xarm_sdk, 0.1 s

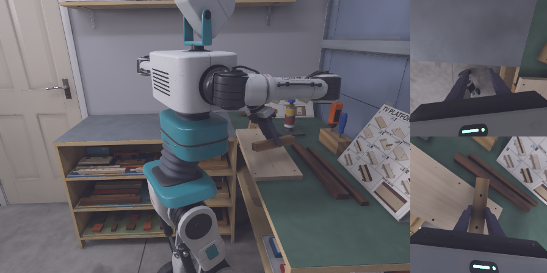R 399 -42 124, 44 -18 -88, -4 -98 18, 40. L 298 417 121, 0 0 -100, 97 -23 0, 60. Base. Camera -317 -809 542, 42 83 -36, 89 -46 -2
right.set_servo_cartesian([399.3, -41.6, 123.8, 168.4, -26.3, 3.0])
right.set_gripper_position(263)
left.set_servo_cartesian([298.1, 417.3, 121.3, -179.8, 0.1, 76.6])
left.set_gripper_position(400)
base.move(0.0, 0.0, 0.0)

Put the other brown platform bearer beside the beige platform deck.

right.set_servo_cartesian([399.0, -41.5, 124.4, 168.3, -26.3, 3.1])
right.set_gripper_position(198)
left.set_servo_cartesian([297.6, 417.4, 121.6, -180.0, 0.0, 76.6])
base.move(0.0, 0.0, -6.6)
